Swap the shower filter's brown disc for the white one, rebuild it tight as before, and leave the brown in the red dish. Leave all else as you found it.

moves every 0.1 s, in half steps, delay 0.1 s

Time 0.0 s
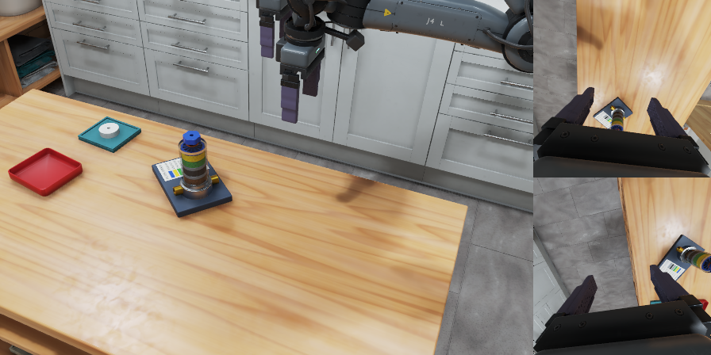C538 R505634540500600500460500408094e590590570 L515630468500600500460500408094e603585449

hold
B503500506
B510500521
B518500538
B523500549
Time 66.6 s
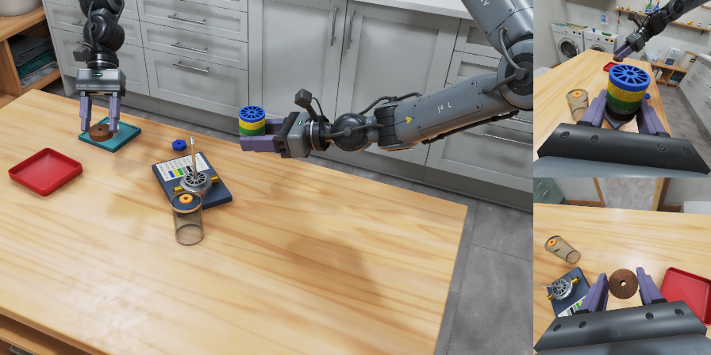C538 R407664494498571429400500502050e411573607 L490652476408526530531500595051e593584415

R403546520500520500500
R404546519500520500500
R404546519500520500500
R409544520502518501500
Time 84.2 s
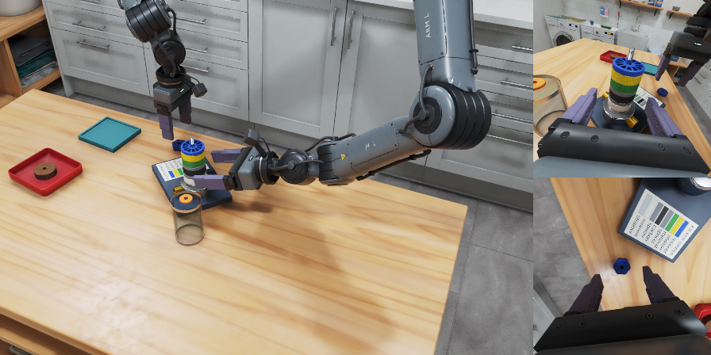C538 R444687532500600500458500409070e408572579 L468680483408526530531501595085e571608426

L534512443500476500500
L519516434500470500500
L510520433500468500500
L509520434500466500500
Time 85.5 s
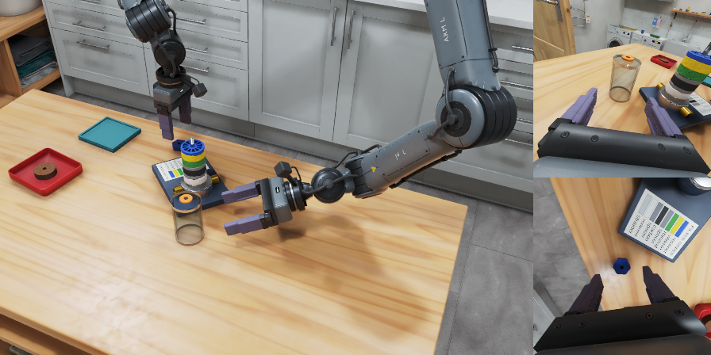C538 R444687532500600500458500409070e408572579 L479687455404526489489500599085e582612433

R502542501 L458504496
R502548501500500500495 L445506494e462512502
R500544497 L445506494
R500538500500500500495 L450504493
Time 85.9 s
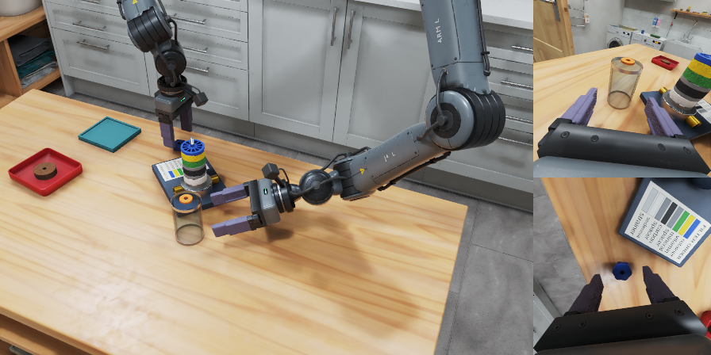C538 R445694532500600500458500409066e409576578 L471688455404526489489500599085e577613433

R500530500 L461502496
R500518500 L465500497
R500506500500500500495 L465500497
L468500496
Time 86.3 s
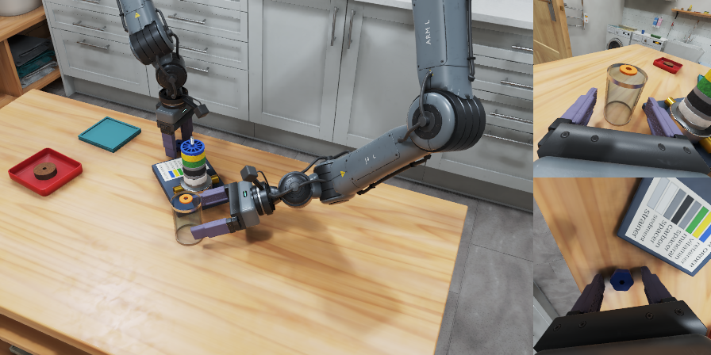C538 R445701532500600500458500409065e411580577 L462688454404526489489500599085e571615434

R500500500500500500496 L472500497
L484500498
hold
L500500500
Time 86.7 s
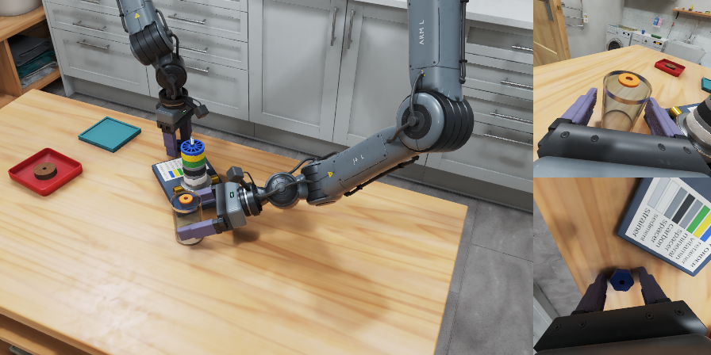C538 R444701532500600500458500409056e411581577 L456688453404526489489500599085e567616435

hold
R500500500500500500495 L500500500500500500495
hold
R500500500500500500495 L500500500500500500495
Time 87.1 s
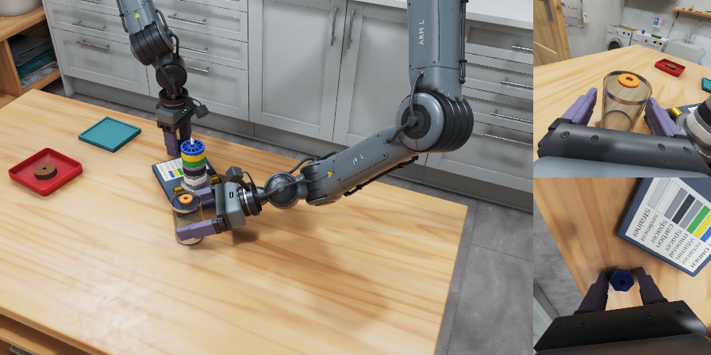C538 R445701532500600500458500409051e411581577 L456688453404526489489500599085e567616435

L500500500500500500495
R500500500500500500495
L500500500500500500495
R500500500500500500495
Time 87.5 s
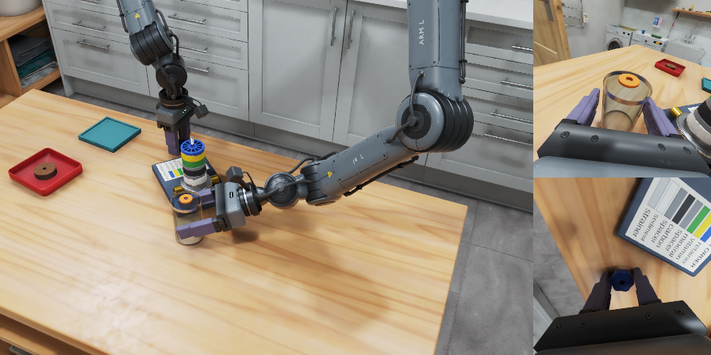C538 R445701532500600500458500409041e411581577 L456688453404526489489500599071e567616435

L500500500500500500495
R500500500500500500495
L500500500500500500495
R500500500500500500495
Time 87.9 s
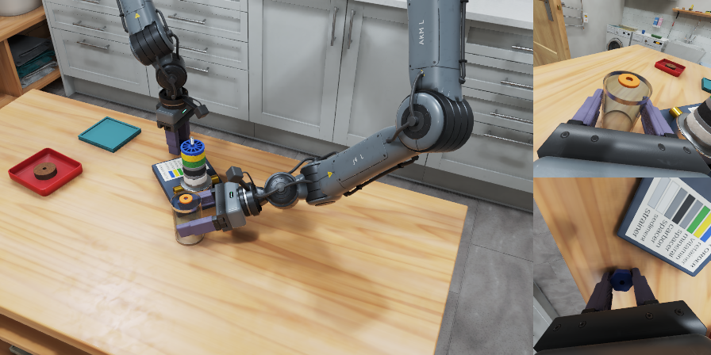C538 R445701532500600500458500409036e411581577 L456688453404526489489500599062e567616435

R500500500500500500504 L500500500500500500495
hold
L500500500500500500495
R500496500 L500496500
R501474498 L500478503500500500504
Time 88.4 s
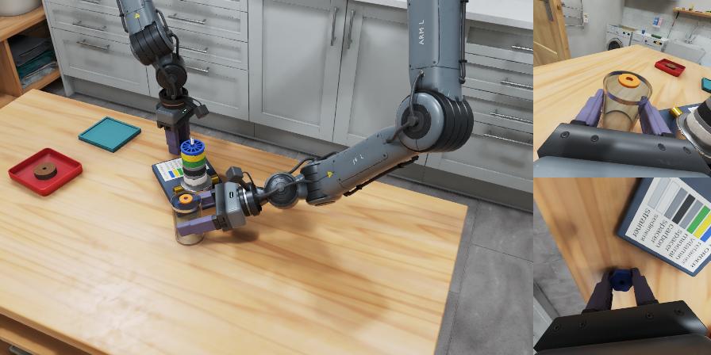C538 R445701532500600500458500409036e411581577 L456688453404526489489500599061e567616435

R501450496500502500500 L499454504500502500500
R502426487500506500500e486456499 L498436513500506500500
R505412479500508500500 L499424524500510500500
R509404474500510500500 L499418534500512500500
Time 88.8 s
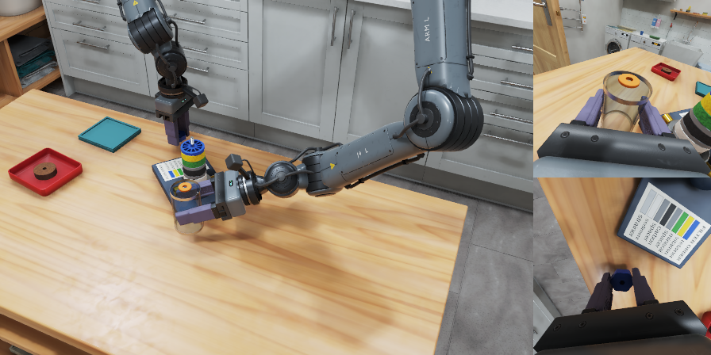C538 R445691531500600500456500410036e409575578 L456679455404526491491500600061e570612430

R512402474501512498500 L500416540500514500500
R510404473503512500500 L500414540499516502500
R509408472502512501500 L500414540500516503500e508462466
R507426478500510500500 L500416540502516501500
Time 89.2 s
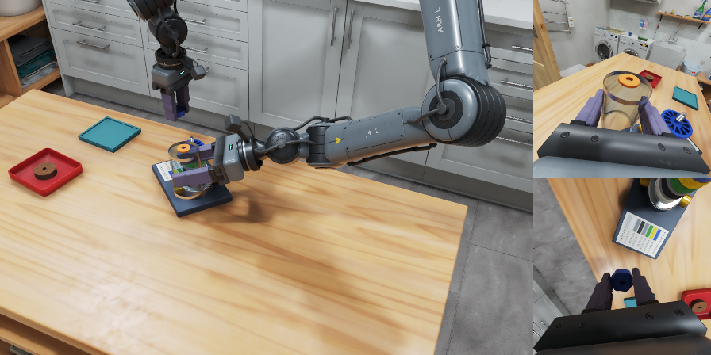C538 R447669525500600500449500414036e406564575 L456661463404526501501500600061e573604423

R505446486500506500500 L500420544500516500500
R502472494 L501438553500520500500
L503460564500524500500
L502480571500526500500
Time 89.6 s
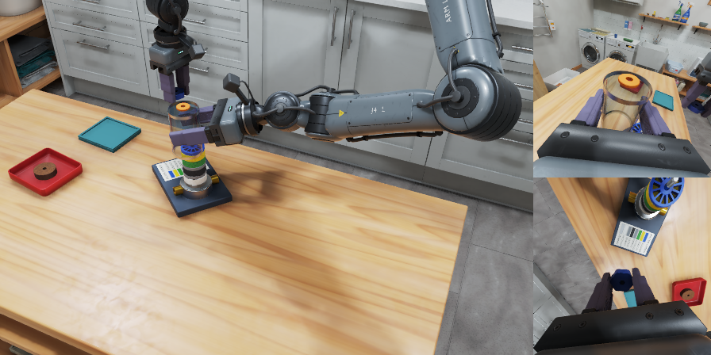C538 R448657521500600500445500417036e406557573 L456644473404526513514500599061e574597417

L502498568502524501500
R500500500 L501520546502518501500
L501536523500510500500
L501542508
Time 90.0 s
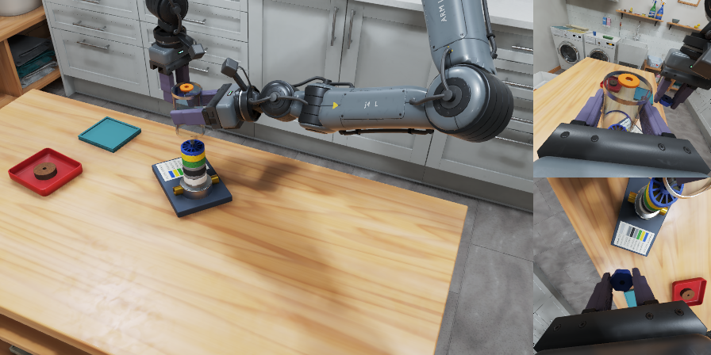C538 R448657522500600500445500417036e406557573 L456644486408526529530500595061e571598417

L500538503
L500524500
hold
hold
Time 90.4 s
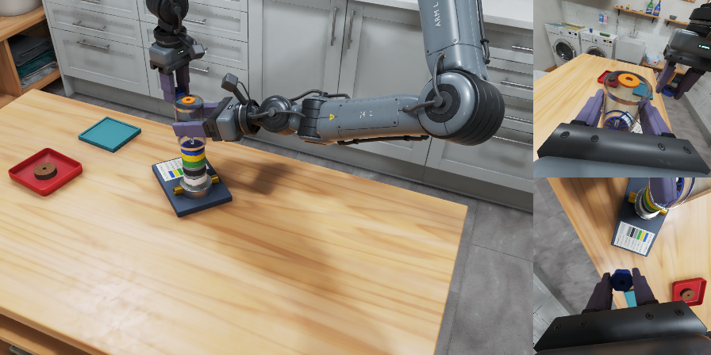C538 R448657521500600500445500417036e406557573 L456651487408526531532500595061e570601419

hold
L500502500
L500504500
L500508500
L500510500
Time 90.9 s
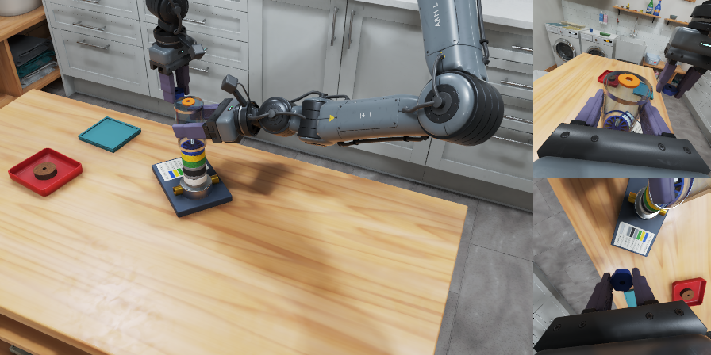C538 R448657521500600500445500417036e406557573 L456652487408526531532500595061e570601420

L500510500
L500508500e493500500
L500504500
L498502499
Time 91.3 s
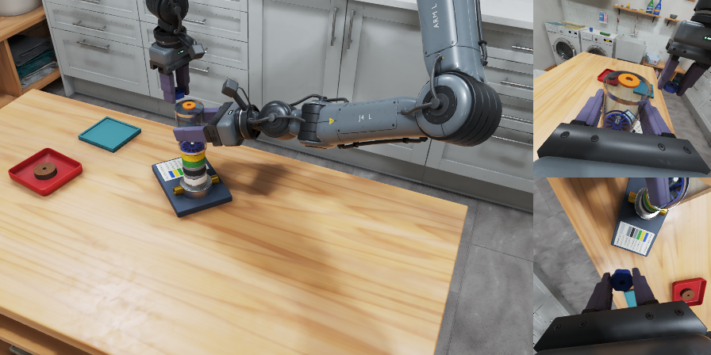C538 R448657521500600500445500417036e406557573 L456654487408526530532500595061e569602420

hold
hold
L500516500
L500536500
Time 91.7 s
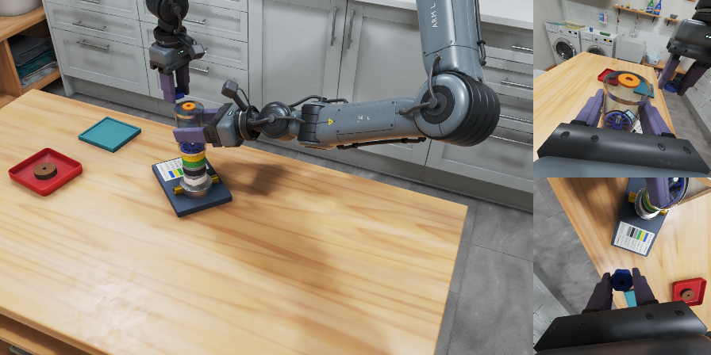C538 R448657521500600500445500417036e406557573 L456654487408526530532500595061e568601420

L502550501
L500554500
L500548500
L500538500
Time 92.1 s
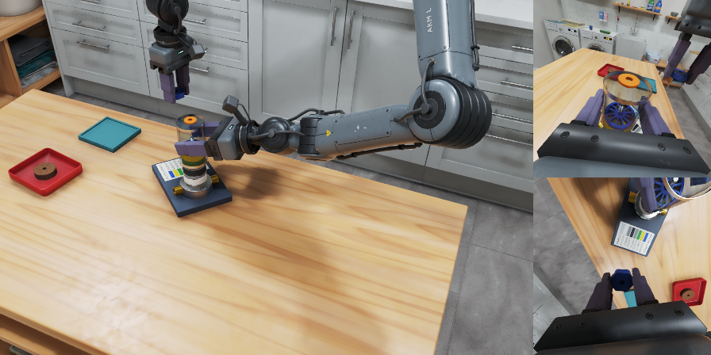C538 R448657521500600500445500417036e406557573 L456664487408526531532500595061e567606423

L501526498
L501516498
L500512500
L499510502
